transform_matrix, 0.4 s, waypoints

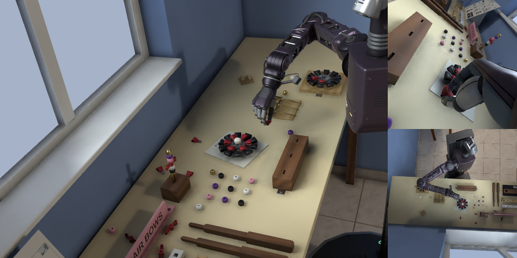R 357 -169 85, 1 1 -100, 60 80 2, 7, tips 13 25 104, 13 52 105, 6 37 60, -9 34 53, -18 33 48. Base. Camera 414 1237 1021, 12 -82 -55, -99 -5 -13
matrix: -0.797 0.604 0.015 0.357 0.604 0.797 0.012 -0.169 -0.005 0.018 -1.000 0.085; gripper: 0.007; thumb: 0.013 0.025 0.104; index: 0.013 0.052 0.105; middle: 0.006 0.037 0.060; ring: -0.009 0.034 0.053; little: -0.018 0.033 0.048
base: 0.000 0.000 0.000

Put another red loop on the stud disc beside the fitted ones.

matrix: -0.752 0.659 0.006 0.274 0.659 0.752 0.008 -0.299 0.001 0.011 -1.000 0.085; gripper: 0.000; thumb: 0.013 0.029 0.103; index: 0.014 0.048 0.104; middle: 0.006 0.037 0.059; little: -0.017 0.034 0.048
